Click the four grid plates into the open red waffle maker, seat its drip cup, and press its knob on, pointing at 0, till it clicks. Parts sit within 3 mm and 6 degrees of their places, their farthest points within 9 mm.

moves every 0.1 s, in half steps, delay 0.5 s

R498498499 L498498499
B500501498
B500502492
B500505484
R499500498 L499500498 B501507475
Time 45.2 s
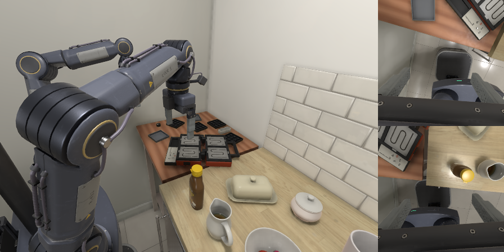C528 R492569370500600500561500421110e460526300 L435568433500600500562500421110e362525408

B501510467
B501512459
B501514453
B502516446
R498498499 B502518439
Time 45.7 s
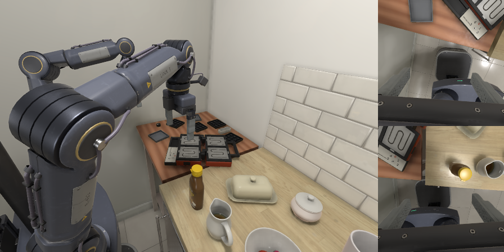C528 R492569367500600500559500419110e459526299 L437568432500600500559500419110e364525409

B502520434
B502521429
B502522425
B503523420
B503524418
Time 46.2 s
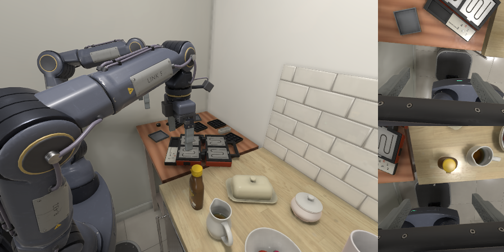C528 R493569355500600500544500410110e449526294 L450568428500600500544500410110e373525418

B503524418
B503525415
B503525415
B503525415
B503525418
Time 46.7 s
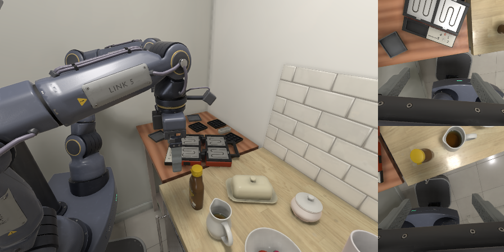C528 R490569335500600500518500402110e431526289 L469568418500600500518500402110e391525428

B503524419
B503522424
B503522426
B502521431
B502519436
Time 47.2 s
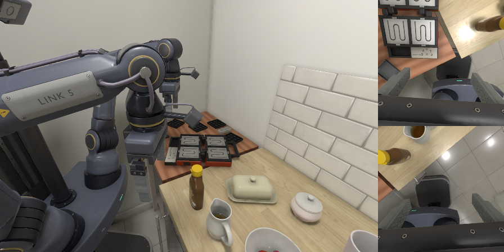C528 R480569315500600500487500401110e410526289 L485568401500600500487500401110e414525434

B502516444
B501515449
B501513456
B501510464
B501508472
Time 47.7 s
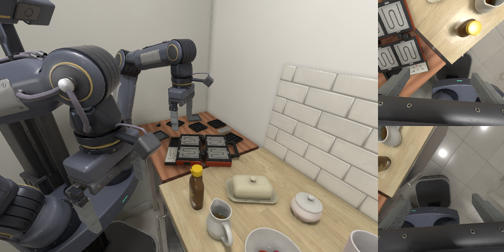C528 R467569302500600500460500408110e392526295 L495569382500600500460500408110e436525434

B500506480
B500504488
hold
hold
hold
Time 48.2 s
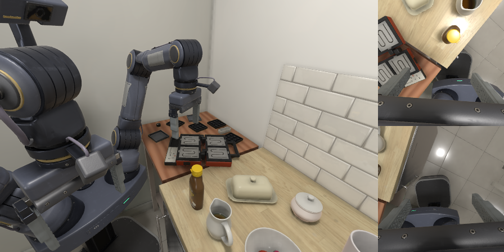C528 R457569295500600500446500416110e381526301 L498569369500600500446500416110e450525430

L506506515500502500460
L519518532500502500460
L534530555500504500460
L544540571500506500500
L550544577500506500460
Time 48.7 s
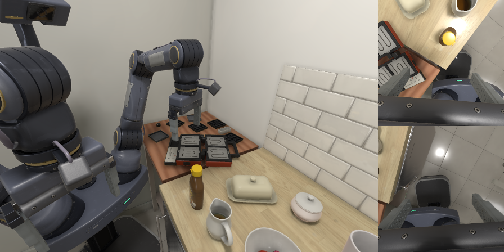C528 R455569294500600500443500418110e379526303 L498569367500600500443500418110e453525429

L551548579499506498460
L551546579499506498460
L551546581500508500461
L551546579502508499500
L550546577502506499500
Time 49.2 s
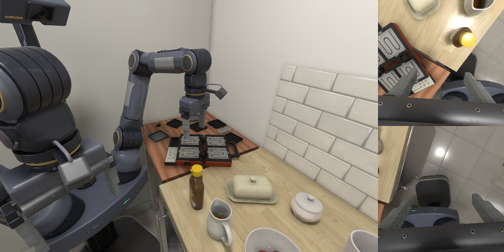C528 R455569294500600500443500418110e379526303 L507576380499600500440500420077e451525433

L550544577499506498500
L551544579499506498500
L550544577500506500500
L550546575502506499500
L553546579501506498500
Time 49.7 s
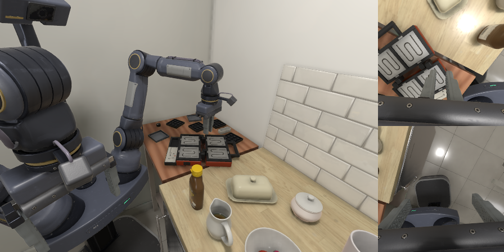C528 R455569294500600500443500418110e379526303 L521589401499600500435500424016e450526435

L551546579499506498500
L550544577499508498500
L550546577500508500500
L550546577502506499500
L550546577501506498500
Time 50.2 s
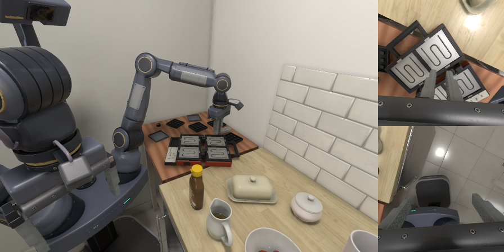C528 R455569294500600500443500418110e379526303 L535602422499600500431500428016e458527433

L550546577499506498500
L550548577499506498500
L550550577502506499500
L547550574502506499500
L539546560499506498500
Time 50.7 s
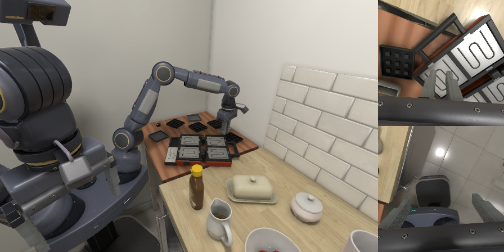C528 R455569294500600500443500418110e379526303 L549614442499600500427500432016e472534431

L529538546499506498500
L515520523
L502506508
hold
hold
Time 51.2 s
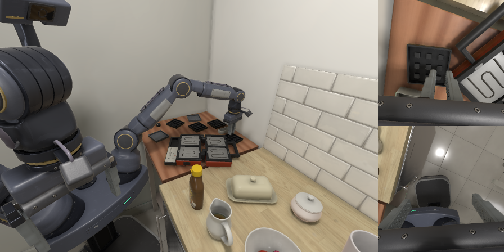C528 R455569294500600500443500418110e379526303 L562628463499600500423499436016e489550436

hold
hold
L497494497
hold
hold
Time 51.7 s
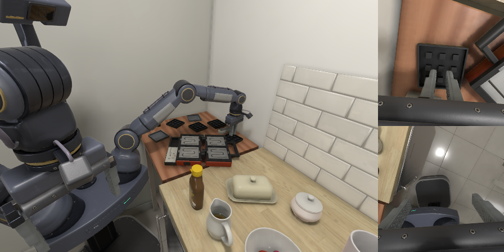C528 R455569294500600500443500418110e379526303 L565632467500600500421500438016e494557440

L496498499
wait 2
L502518499
L504538501
L502538501
L498526501500500500484
L498516501
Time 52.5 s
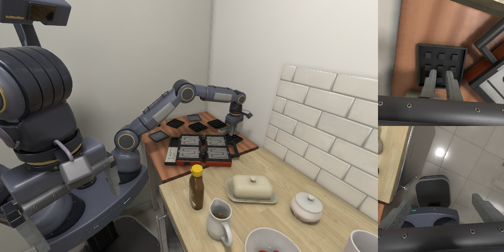C528 R455569294500600500443500418110e379526303 L565632467500600500422500438016e494556439

L498518501
hold
hold
hold
hold
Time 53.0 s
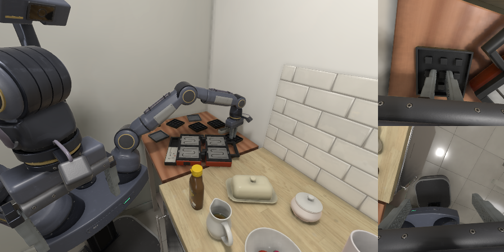C528 R455569294500600500443500418110e379526303 L566637467501600500421500438016e495559440

L496518501
hold
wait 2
L496518501500500500516
hold
hold
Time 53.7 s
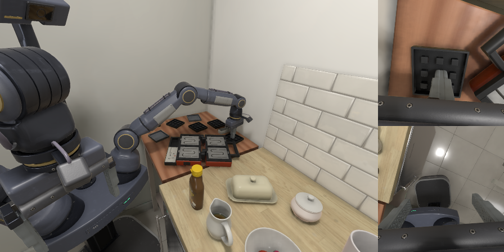C528 R455569294500600500443500418110e379526303 L566637467500600500422500438000e496559440

hold
hold
hold
L494510500
L494494500
L496478499
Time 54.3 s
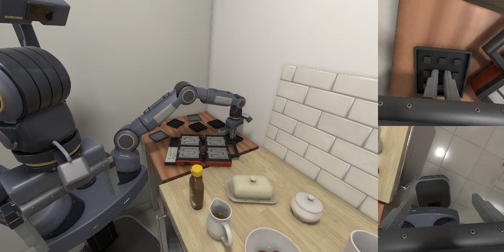C528 R455569294500600500443500418110e379526303 L567637467502600501422502438015e495559440

L498462499
L496464499
L496480499
hold
hold
hold
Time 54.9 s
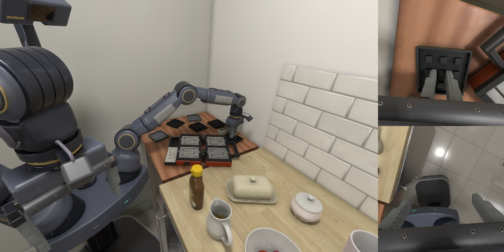C528 R455569294500600500443500418110e379526303 L566635467500600500421500438016e495558440

L498520501
L501540502501498502500
L500542500
L500526500500500500484
L498518499
hold
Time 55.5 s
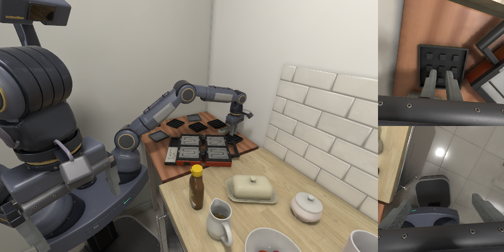C528 R455569294500600500443500418110e379526303 L566632467500600500421500438016e494557440

L498520501
hold
hold
hold
hold
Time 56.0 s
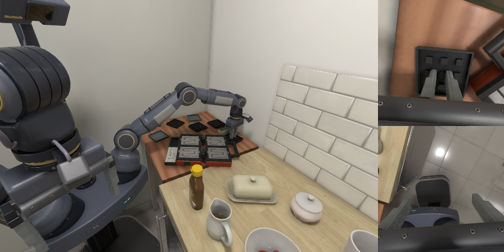C528 R455569294500600500443500418110e379526303 L567637467500600500422500438014e496560440

L498520501500500500516
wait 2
L499520502499500502500
hold
L493520498
L493512498
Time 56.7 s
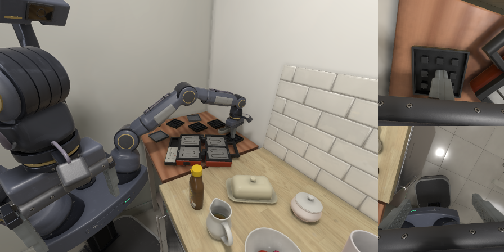C528 R455569294500600500443500418110e379526303 L566637467501600500422501438000e496559440

L493496498
L493480498
L496464499
L496464499
L496480499
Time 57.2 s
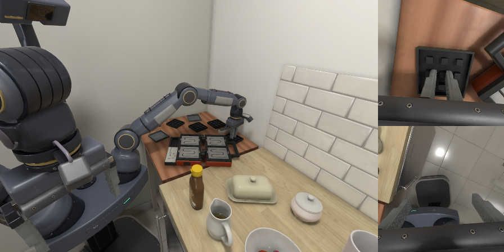C528 R455569294500600500443500418110e379526303 L567637468501600500422501438016e496560440

hold
hold
hold
hold
L497518497
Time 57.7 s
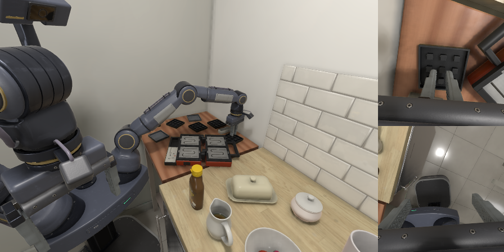C528 R455569294500600500443500418110e379526303 L566632468500600500422500438016e495558440

L495536497
L495536497
L496524499501500498484
L498514499
L498504501
L498500501
hold
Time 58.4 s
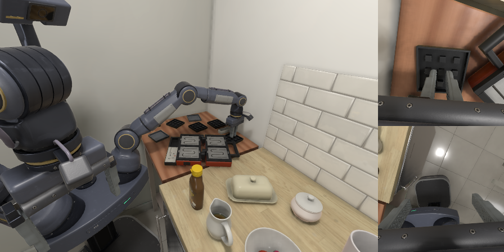C528 R455569294500600500443500418110e379526303 L566636467499600500422499438016e495559440

hold
hold
hold
L498480499
L498458499
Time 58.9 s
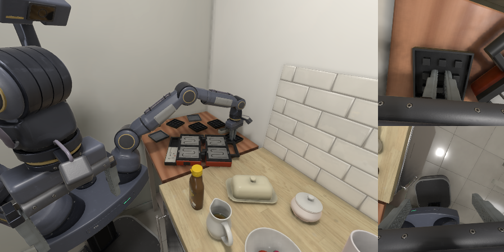C528 R455569294500600500443500418110e379526303 L566640467500600500422500438012e496559440

L497422497
L492400492
L480404472500492500500
L468422453498484501500
L458448439500474500500
L455472436500466500500
L454490430500462500500
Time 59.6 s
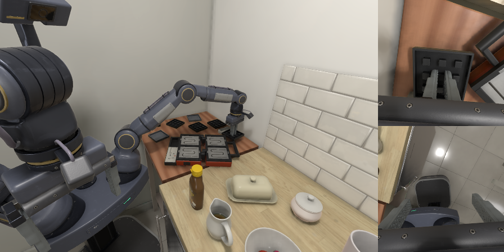C528 R455569294500600500443500418110e379526303 L566629467500600501422501438011e494557439

L454500432500462500500
L454506430498462501500
L454510432498462501500
L454512432500464500500e467474478
L454514432500464500500
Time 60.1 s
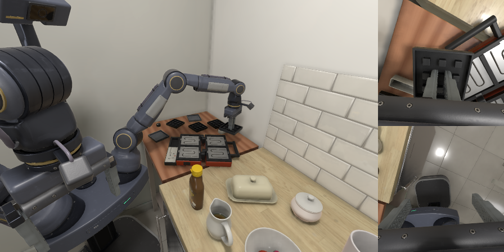C528 R455569294500600500443500418110e379526303 L557614453501600500437501422011e483543434

L454516432500462500500
L455516434500462500500
L462512444499468502500
L471508456498474501500
L483504476500486500500
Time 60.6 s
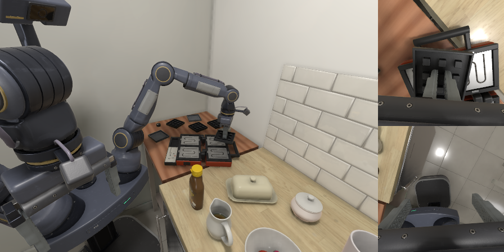C528 R455569294500600500443500418110e379526303 L546618435501600501467501406011e472534429

L491500490
hold
hold
hold
hold
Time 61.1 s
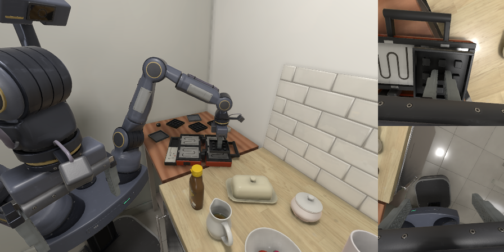C528 R455569294500600500443500418110e379526303 L537622420500600500495500400011e466530426

L498498501
L499498502
hold
L498498501
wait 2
L498514501
L498532501498498501500
L498534499
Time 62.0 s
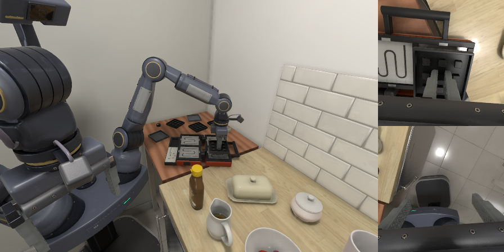C528 R455569294500600500443500418110e379526303 L537622420500600501496501400011e466530426

L496522499
L496514501
L498512501
L498516501
L498522499
L498530501
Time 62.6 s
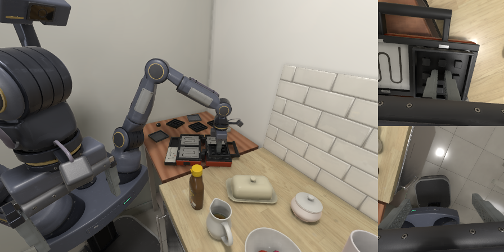C528 R455569294500600500443500418110e379526303 L537628419500600500497500400011e468531425

L498536501
hold
L498532501
L498514501
L496496501
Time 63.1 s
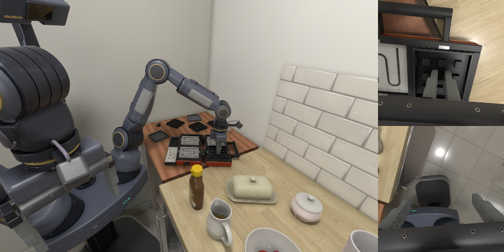C528 R455569294500600500443500418110e379526303 L537630420500600500497500400011e469531424

L496492501
hold
L498492499
hold
L498492499500500500510
